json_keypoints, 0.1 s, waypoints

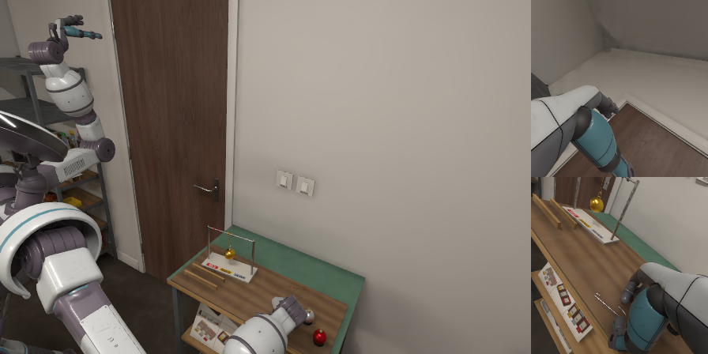R 554 -625 7, -2 7 -100, 86 51 2, 16, tips 24 33 133, 26 84 135, 9 55 93. L 590 454 986, 99 -5 12, 0 -92 -40, 119, tips 21 14 152, 30 -130 154, 6 -130 154. Base. Camera -165 -983 1016, 76 48 -43, 56 -82 7
{"right": {"points": [556.8, -633.1, 127.0, 539.2, -633.7, 7.0, 569.8, -615.6, 7.7], "thumb": [24.4, 33.2, 132.8], "index": [25.8, 83.7, 134.9], "middle": [8.7, 54.6, 93.1]}, "left": {"points": [470.9, 460.3, 970.8, 590.0, 390.4, 957.7, 589.7, 517.6, 1013.6], "thumb": [21.4, 13.6, 151.9], "index": [29.9, -129.7, 153.6], "middle": [5.8, -130.2, 154.5]}, "base": [0.0, 0.0, 0.000]}

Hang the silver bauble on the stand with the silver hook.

{"right": {"points": [557.5, -633.7, 123.3, 538.9, -633.9, 3.4, 569.8, -615.5, 4.0], "thumb": [23.4, 32.2, 133.8], "index": [25.7, 83.9, 135.2], "middle": [8.7, 54.8, 92.5]}, "left": {"points": [472.2, 459.5, 970.6, 590.9, 389.0, 957.6, 591.2, 516.0, 1014.1], "thumb": [21.3, 13.5, 151.9], "index": [29.9, -129.5, 153.6], "middle": [5.8, -130.0, 154.5]}, "base": [-0.6, -0.9, 0.000]}
